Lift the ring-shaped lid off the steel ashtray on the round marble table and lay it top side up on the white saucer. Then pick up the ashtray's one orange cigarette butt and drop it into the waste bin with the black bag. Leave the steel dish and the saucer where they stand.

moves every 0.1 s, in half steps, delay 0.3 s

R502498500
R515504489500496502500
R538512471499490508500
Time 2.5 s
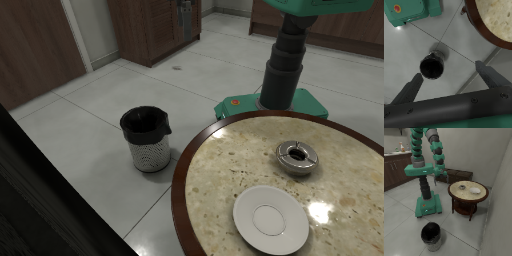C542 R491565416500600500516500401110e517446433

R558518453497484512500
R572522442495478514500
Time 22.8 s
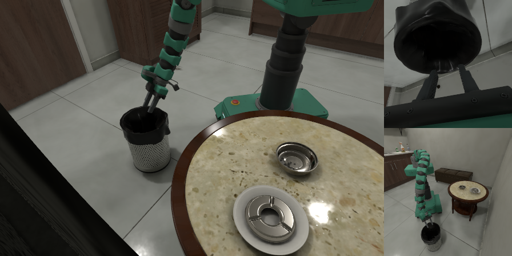C542 R443663457452582468555500416059e492551467

R525430516e503426560
R525440514e503436564
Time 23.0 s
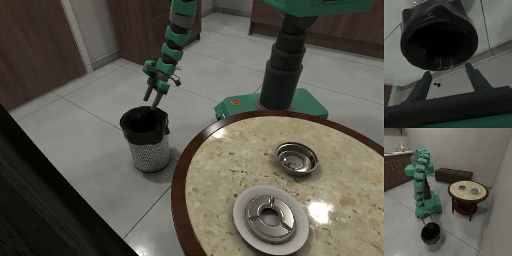C542 R446654459452582469555500416071e494540471

R517450513e503450558
R511464507e502466544
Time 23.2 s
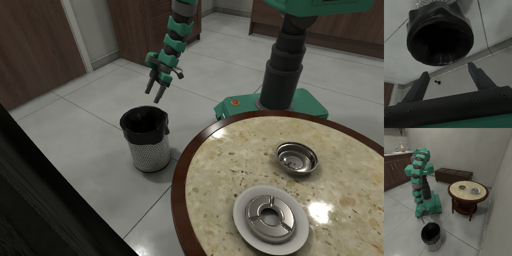C542 R448648461452582469555500416080e494535474

R506484503
hold
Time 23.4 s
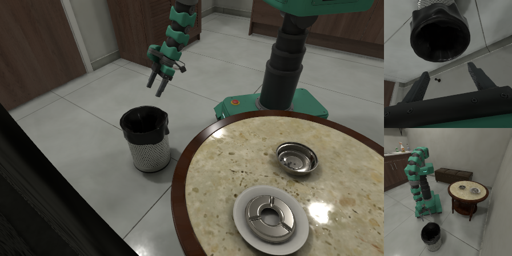C542 R452641463452582469554501416080e496526483

hold
hold
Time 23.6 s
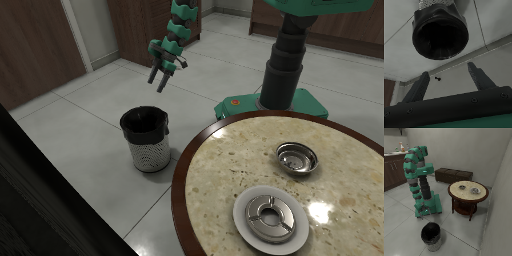C542 R453638463452582469554500416080e496524485

hold
hold
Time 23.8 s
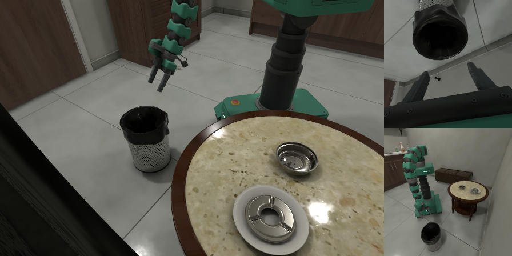C542 R453638463452582469555500416080e496524486

R498496500
hold
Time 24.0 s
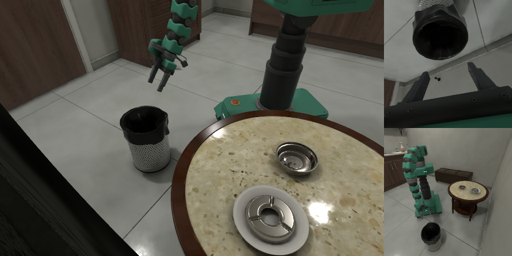C542 R453638463452582469555500416080e496524486

hold
hold
hold
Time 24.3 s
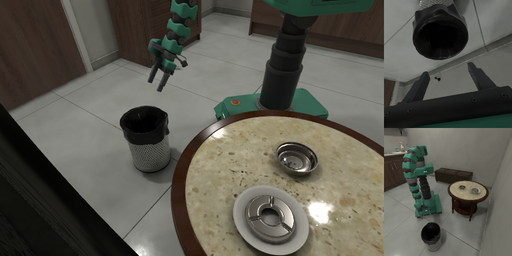C542 R453638463452582469555500416080e496524486

hold
hold
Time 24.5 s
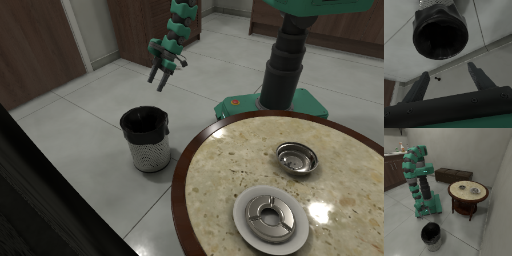C542 R453638463452582469555500416080e496524486

hold
hold
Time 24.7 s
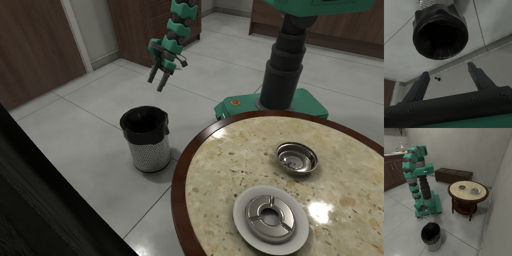C542 R453638463452582469555500416080e496524486

hold
hold
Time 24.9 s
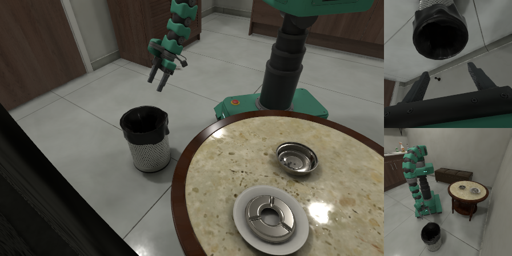C542 R453638463452582469555500416080e496524486

hold
hold
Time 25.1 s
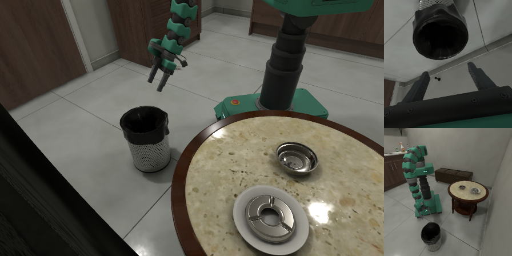C542 R453638463452582469555500416080e496524486

done
